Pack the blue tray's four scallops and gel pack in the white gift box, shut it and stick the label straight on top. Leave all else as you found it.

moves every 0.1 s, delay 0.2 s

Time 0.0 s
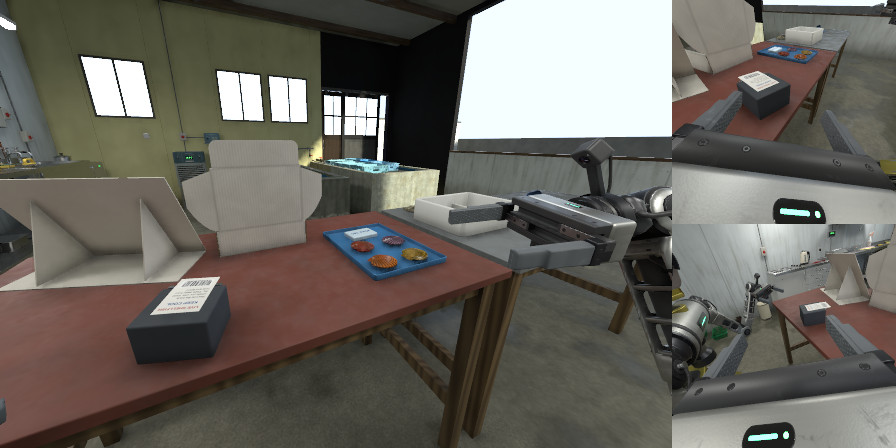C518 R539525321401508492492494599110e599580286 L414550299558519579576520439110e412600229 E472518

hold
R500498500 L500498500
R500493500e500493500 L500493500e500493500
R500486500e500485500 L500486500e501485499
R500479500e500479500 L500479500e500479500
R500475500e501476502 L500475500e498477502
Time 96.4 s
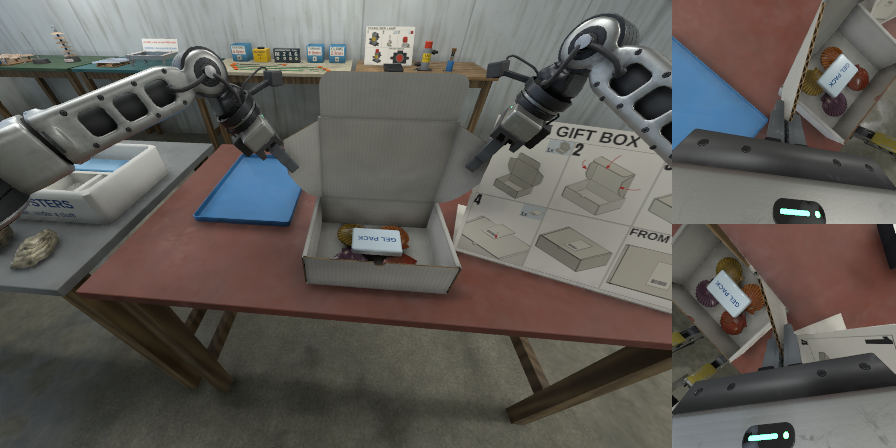C542 R563561362469592525560499580002e602538286 L475565368549583526546501411003e403534300 E503542

R494500494501518501500 L506501492500481500500
R494500494501518501500 L506501492500481500500
R493500495501518501500 L507502492500482500500
R493500495501518501500 L507502493500482500500
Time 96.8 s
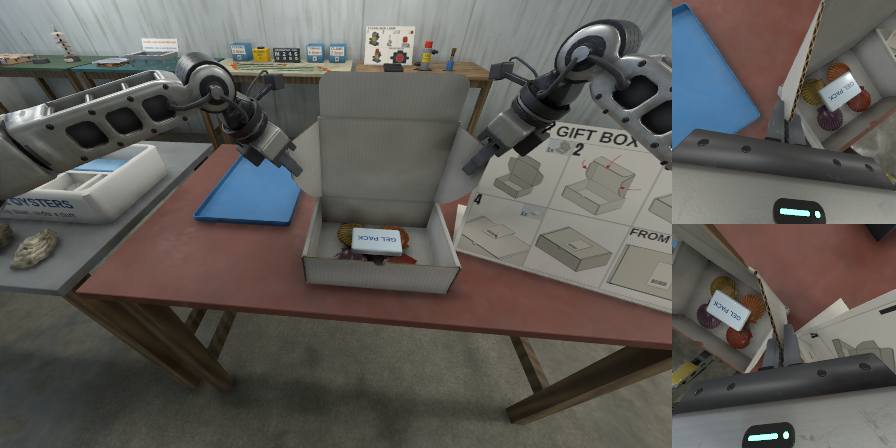C542 R561561359476591534579498561002e605540282 L477565364540582540568502426003e400532298 E503542

R493501496501518501500 L508502494500482499500
R493501496501518501500 L508502494500482499500
R492501496502518501500 L508502495501482499500
R492501496502518501500 L509502495501482499500
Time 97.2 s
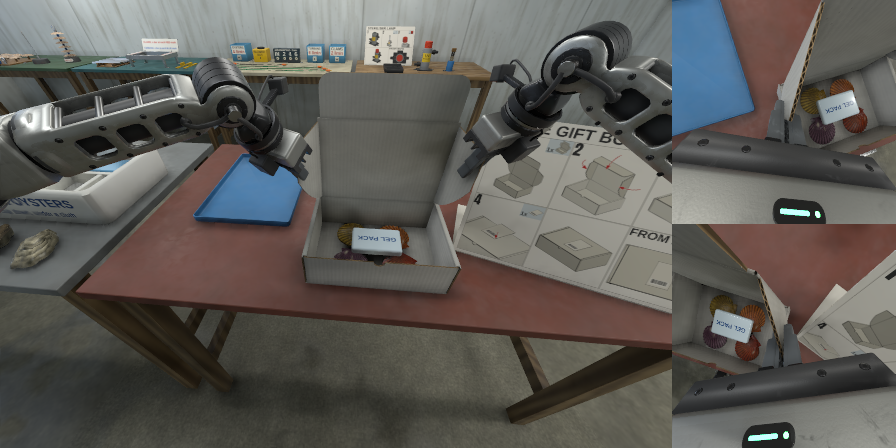C542 R559561357485590540593498538002e606541281 L480565361529581550585502447003e401531299 E503542

R492501497502518501500 L509502496501481499500
R492501498501518501500 L509502496501481499500
R492501498502518501500 L509502497501482498500
R492501498502517501500 L509502497501483498500
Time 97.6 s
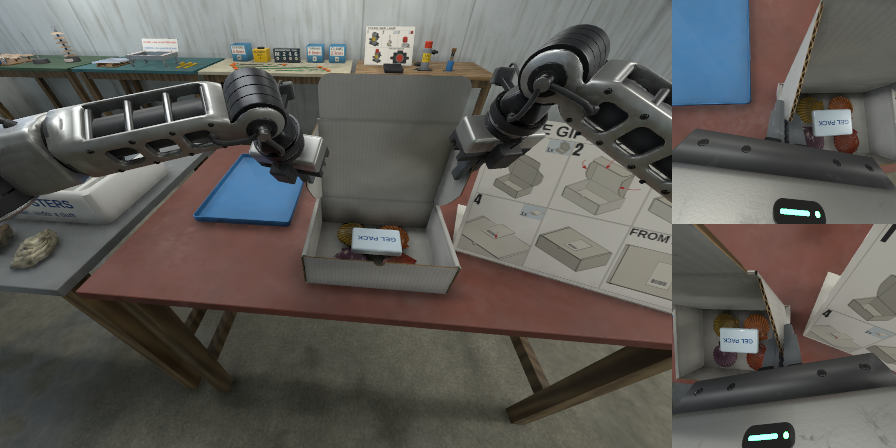C542 R555562355496589545599499511002e604541283 L484566359516579559596502472003e407531303 E503542

R493502497504516501500 L508504496503484498500
R493504495507514501500 L507506495506486498500
R496507490512507500500 L503510492511493498500
R499510487516501498500 L499513489515499499500
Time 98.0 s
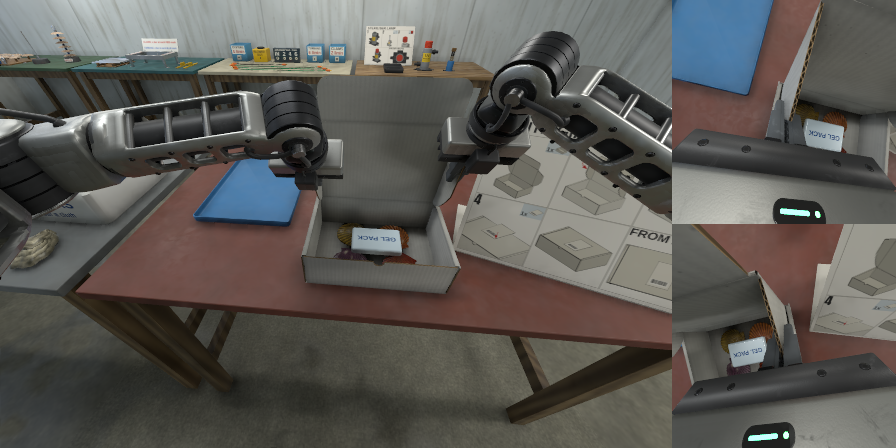C542 R552562354506587550599501486002e601542285 L487567357503576565600499497003e415531306 E503542

R500512485517497498500 L497514488517503500500e491509496
R501513486516496497500 L497515490516504500500
R501513488515496497500 L497514491515504501500
R501512489514496497500e513507477 L498513491514504501500e501488501
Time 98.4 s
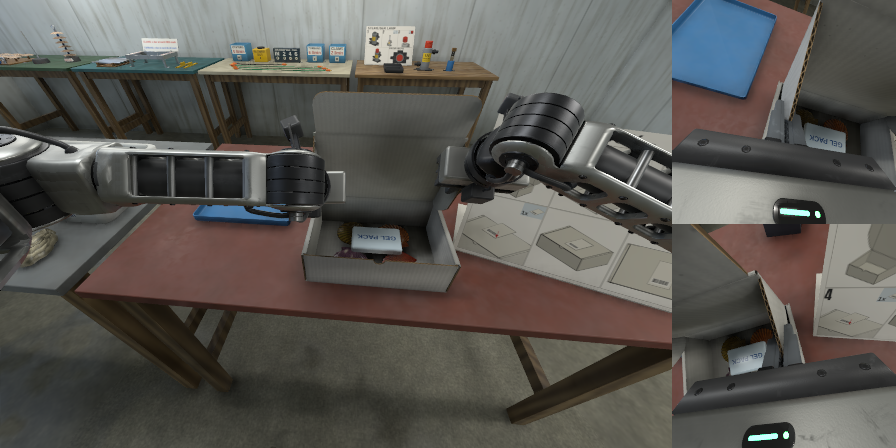C542 R552565349508572569599502485002e607546279 L487570353503558581600498497003e414533306 E503542

R501511491512496497500e511505480 L499512492512504501500e515453507
R501509493509497497500 L500510494509504501500e533432508
R500506496506498498500 L498507497505502502500e534446504
R500503498 L498503499e519473501
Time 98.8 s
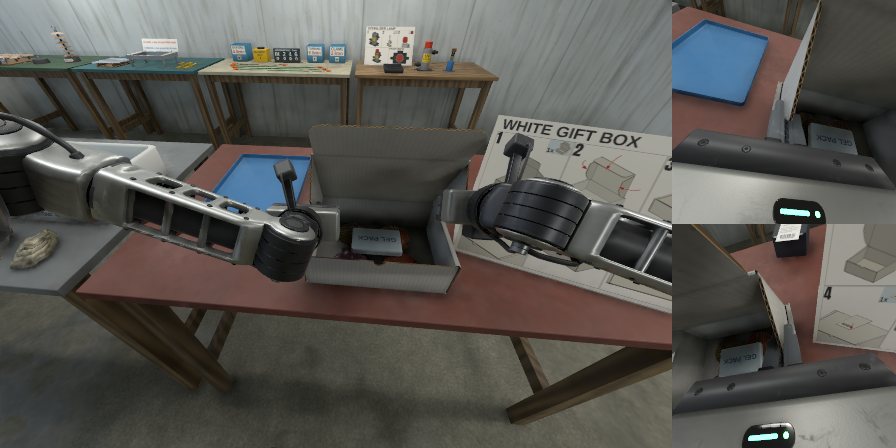C542 R552572344507554584600500492002e613552268 L486577350509539592600500491003e419522307 E503542

R500501499500499500500 L499502500499500501500e505492500
L499501500
hold
R499501500499500500528
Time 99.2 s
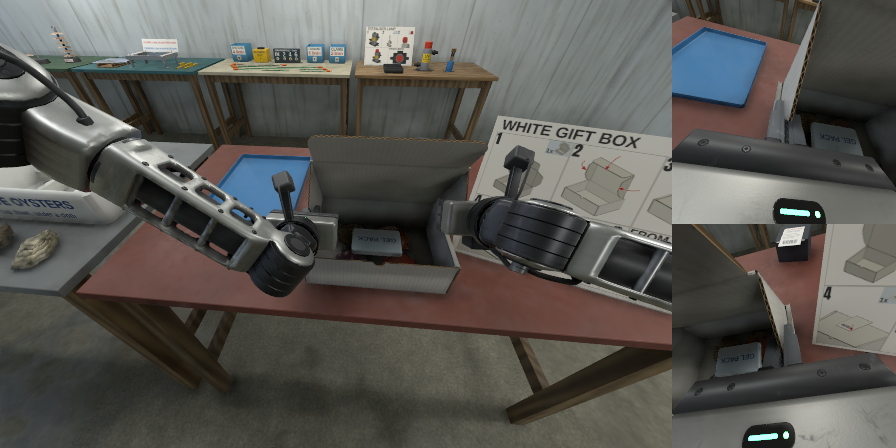C542 R552572344507553585600499493002e614552267 L486578349509537593599501490002e423515307 E503542

hold
hold
hold
hold
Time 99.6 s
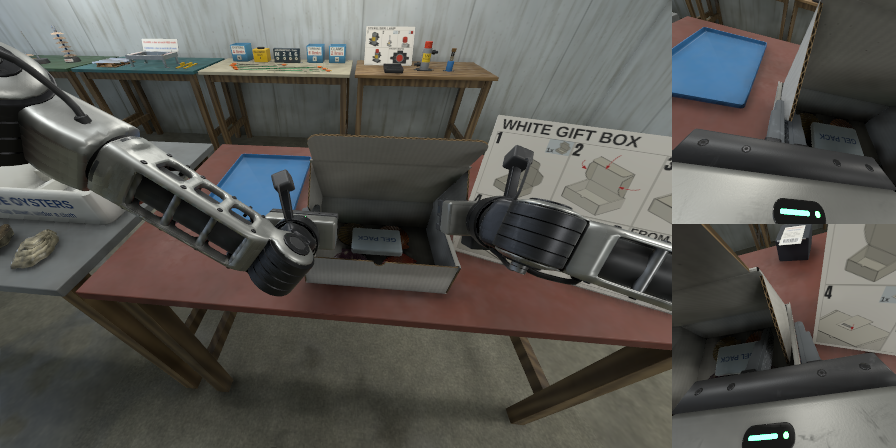C542 R552573344507553584600499493030e613552267 L486577349509537592599501490002e423515307 E503542

R500497493498500501500
R499493481493500501500
R498488468488499500500
R498485459484499500500
R510483461482499500500
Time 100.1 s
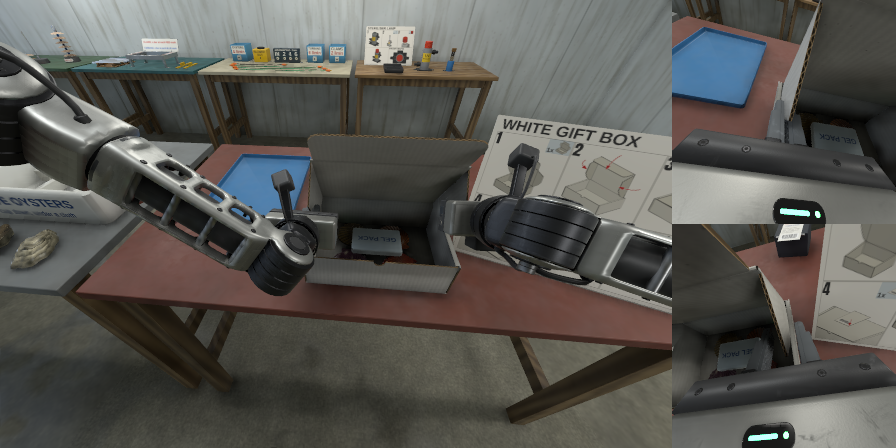C542 R552571340506557582600499493030e614551267 L486577349509537592599501490002e423515307 E503542

R526482471482499500504
R532480487484496498500
R527478503488490495506
R518478514492486493500
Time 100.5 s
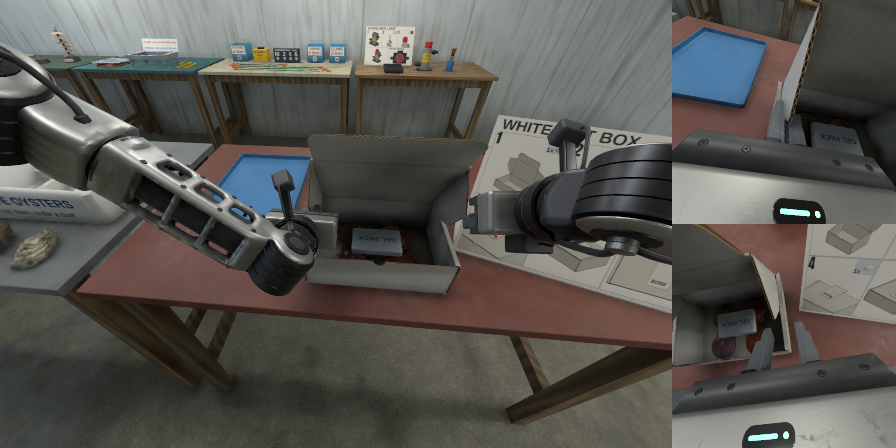C542 R556564325505575566600498495035e618543263 L486577350509537592599501490002e423515307 E503542

R511479520494485493505
R507481522495484492500
R504482522496484492505
R503483521497484492500
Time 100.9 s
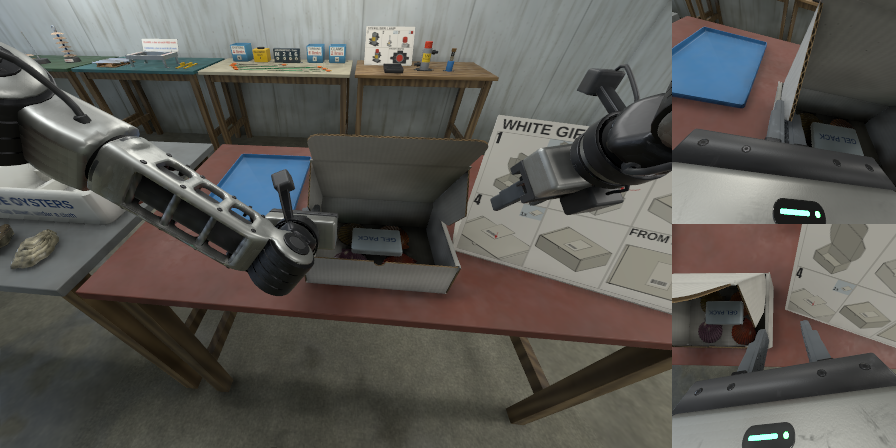C542 R565555329501583556599490514046e620538262 L486577349509537592599501490002e423515307 E503542

R501483520498484492500
R499484519498484492500
R496485518498484492505
R495486517498484491500
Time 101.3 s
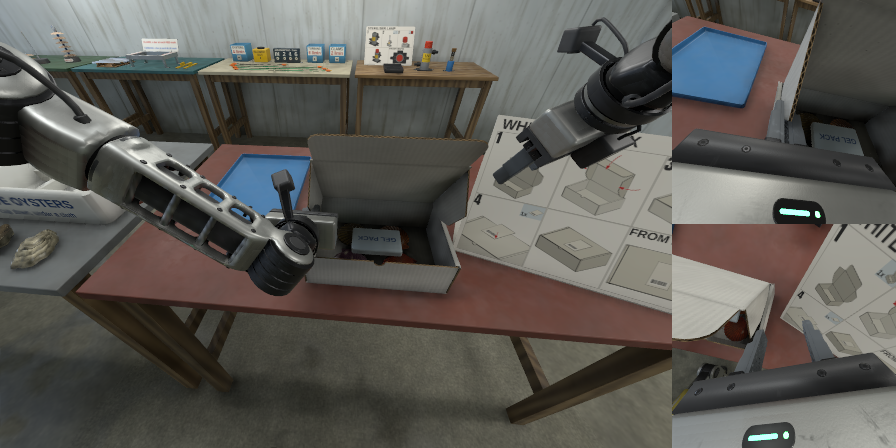C542 R566547339498586551589479540051e615534271 L486577349509537592599501490002e423515307 E503542

R493486516498484491503
R491487515498484491500
R488489513498484492500
R485491511498484492500
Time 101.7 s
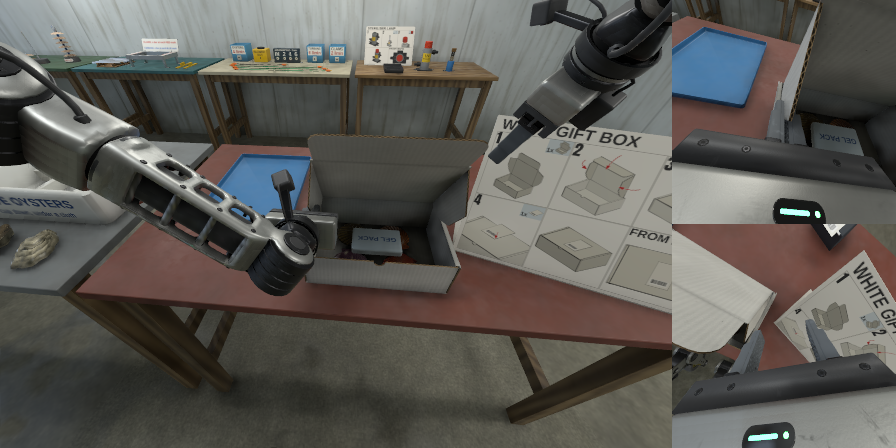C542 R564541346497588547574470561059e609530279 L486577349509537592599501490002e423515307 E503542

R482492509498484491500e485485514
R479494507498484491500e486481511
R477496505498485491500e485482511
R474497503498485491500e483484512
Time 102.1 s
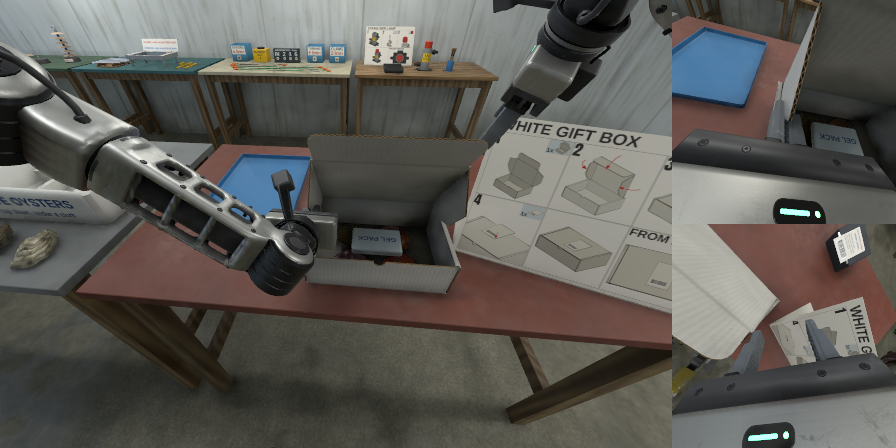C542 R558537350498590544555465576059e604526284 L486577349509537592599501490002e423515307 E503542

R471499501498484491500e483484511
R469500500497484492500e480487512
R469501500497485492500e478488512
R473501500498487492500e481487509
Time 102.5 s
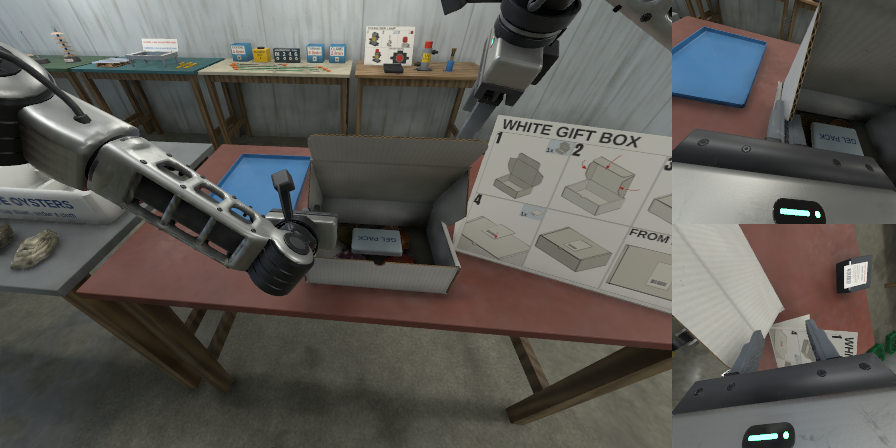C542 R545536351501592540528461588059e594518290 L486578349509537592599501490002e423515307 E503542

R480500499499490494500e487488505
R489500499499495497500e493492502
R496500500
hold
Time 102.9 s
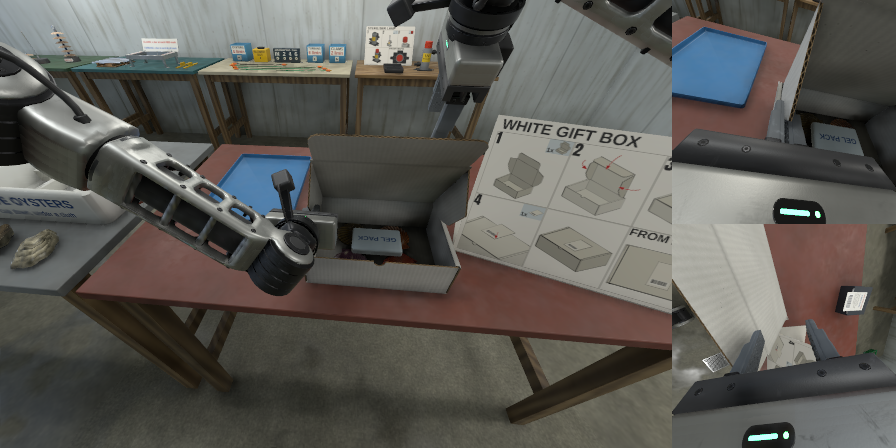C542 R536536351503593538510462592059e589513293 L486578349509537592599501490002e423515307 E503542

hold
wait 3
R500501501
hold
hold
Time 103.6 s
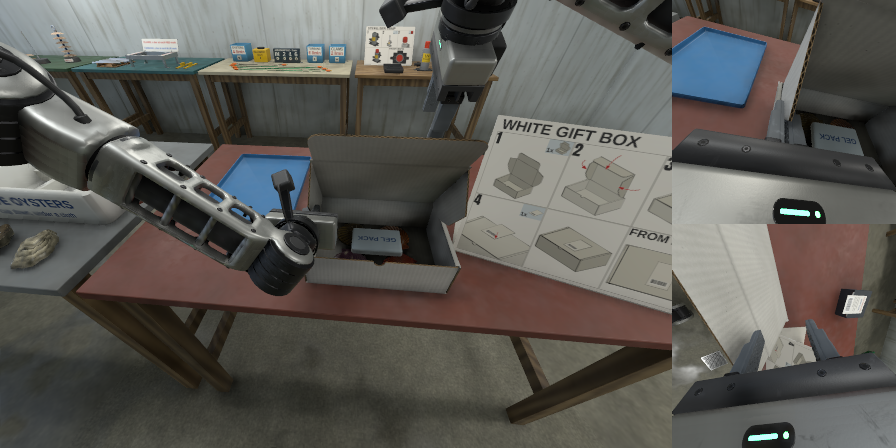C542 R535536351503593537508463592059e588512293 L486577349509537592599501490002e423515307 E503542

R500501500
R500504496
R499507491
R499509488498499500500
R499509488497500500500
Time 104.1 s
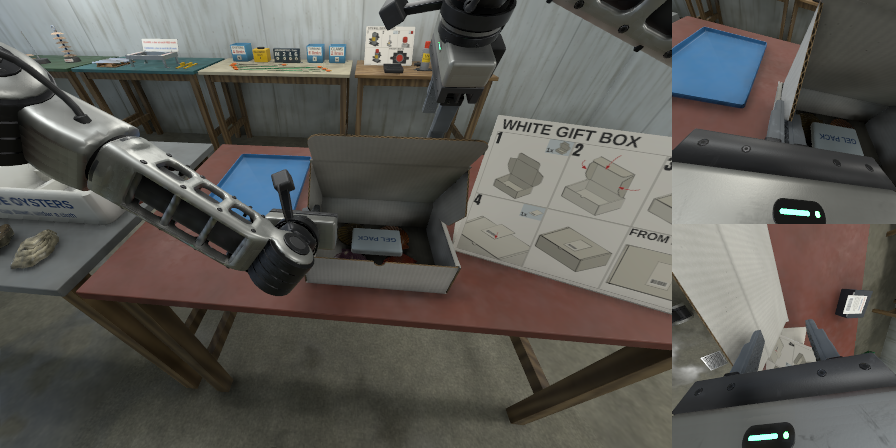C542 R534537350503593537508463592059e589513293 L486577349509537592599501490002e423515307 E503542

R500510489496500501500
R499513489495500501503
R500515491495500500500 L500499501499499500500
R499517493494500500500
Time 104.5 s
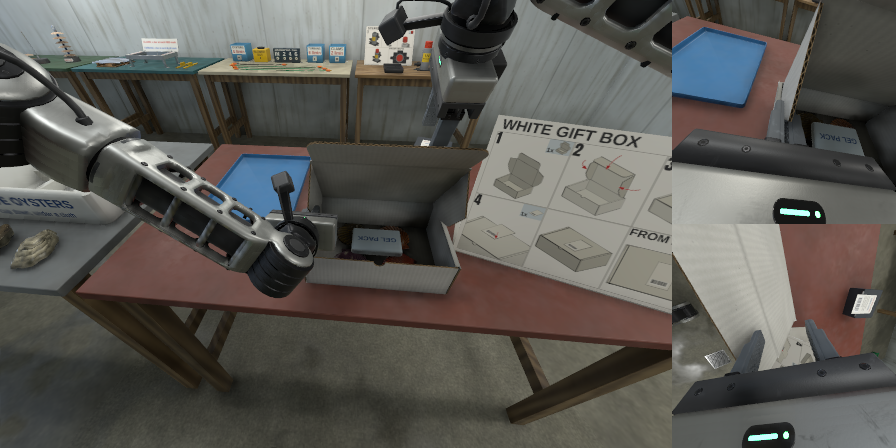C542 R534541345502594534508466594058e591515292 L486578349510537592599501489003e423515307 E503542

R500520495494500500500
R500522498495500500500 L500498501
R500523501496500500500
R500522504496500500497
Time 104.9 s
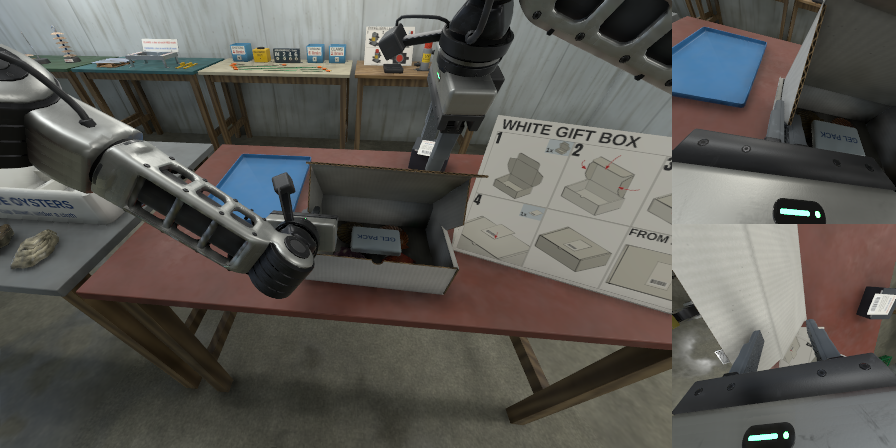C542 R534545342502596527508473596060e591517293 L486578349509537593599501490003e423515307 E503542

R501520505497500500500
R501517505498500500494
R501516505498500499500
R501515504498500499492
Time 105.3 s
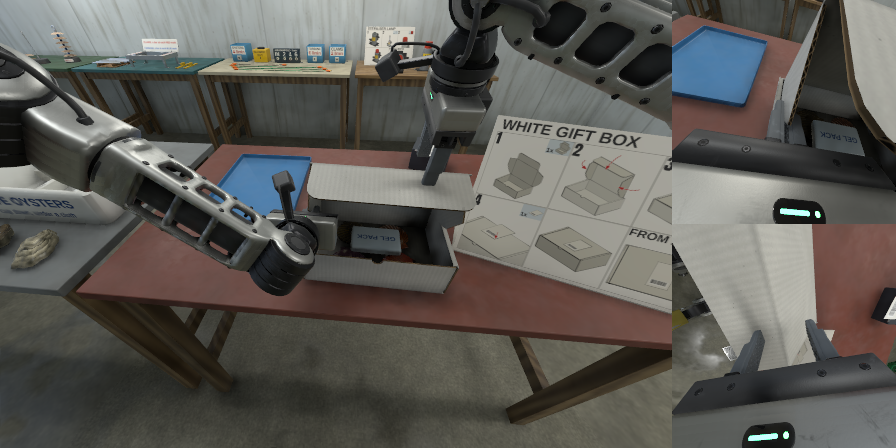C542 R534551343501598520508480598058e590520294 L486578350509538592599501490003e423515307 E503542

R501515504498500500500
R501514504498501500494
R501514505498501500500
R501511505498500500500 L501498499501501499524
